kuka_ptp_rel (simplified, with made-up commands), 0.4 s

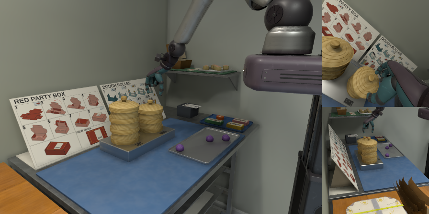R joints 42 53 14 98 -16 -6 -5, 564 -248 260, 0 0 -100, 96 -26 0, 40, tips 14 9 124, 15 84 125, 7 44 71, -10 41 62, -21 39 57. Torso joints 921. Base. Camera 145 738 471, 35 -90 -26, -93 -36 1

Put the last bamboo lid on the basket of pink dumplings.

PTP_REL {A1 0.51, A2 -4.74, A3 -0.75, A4 9.10, A5 0.45, A6 -4.52, A7 -0.06}
GRIP(40.4)
SET_middle({middle_x 0.0, middle_y -1.0, middle_z 1.4})
SET_ring({ring_x 0.1, ring_y 0.3, ring_z 3.1})
